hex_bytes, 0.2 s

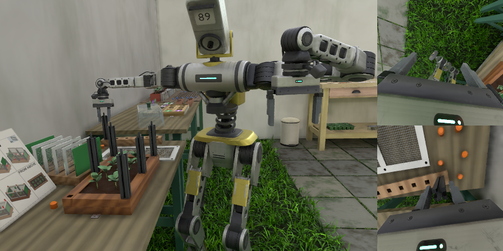R -507 301 1498, -1 98 -18, -100 0 2, 43. L 277 166 698, 0 100 0, -100 0 -2, 110. Base. Camera 457, -1 23 97, 100 5 0

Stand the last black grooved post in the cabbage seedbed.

7F580484A8008008009CC800800800800800800000800800800
